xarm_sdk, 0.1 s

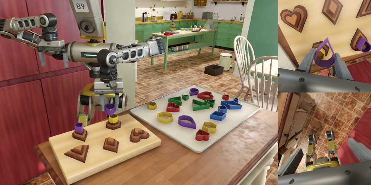R 325 -106 252, 0 0 -100, 0 -100 0, 110. L 522 228 142, 0 0 -100, 25 -97 0, 45. Base. Camera 1271 460 546, -91 -13 -40, -15 99 1
right.set_servo_cartesian([324.6, -106.1, 252.4, 180.0, 0.0, 0.0])
right.set_gripper_position(850)
left.set_servo_cartesian([521.7, 228.4, 141.6, 179.9, 0.2, 14.4])
left.set_gripper_position(348)
base.move(0.0, 0.0, 0.0)

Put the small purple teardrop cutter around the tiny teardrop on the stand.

right.set_servo_cartesian([324.7, -106.3, 252.3, 180.0, 0.0, 0.0])
left.set_servo_cartesian([541.3, 186.2, 146.8, 180.1, -0.1, 24.4])
left.set_gripper_position(322)
base.move(-0.2, 0.0, 0.0)
